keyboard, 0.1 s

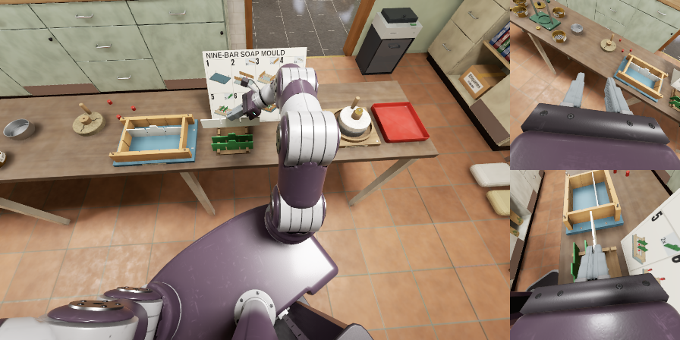R -94 627 575, -83 56 -5, -6 0 100, 3. L -611 379 122, -41 57 72, 87 1 48, 39. Base. Camera 770, 0 88 47, 100 0 0

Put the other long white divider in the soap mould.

R> r2 x3
